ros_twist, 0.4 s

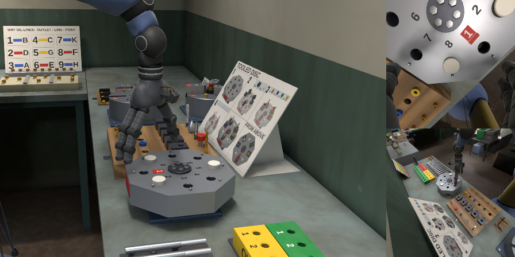R 399 -723 942, 0 1 -100, -98 -21 0, 152, tips 0 -91 176, 15 90 178, -15 90 178. Camera -166 -1609 1356, 59 74 -33, 79 -61 3

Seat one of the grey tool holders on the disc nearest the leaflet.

twist: {linear: {x: 0.008, y: 0.006, z: 0.015}, angular: {x: 0.00, y: 0.00, z: -0.04}}
gripper: {position: 0.133}
thumb: {thumb_x: 0.000, thumb_y: 0.031, thumb_z: 0.000}
index: {index_x: 0.000, index_y: -0.036, index_z: 0.001}
middle: {middle_x: 0.000, middle_y: -0.035, middle_z: 0.002}
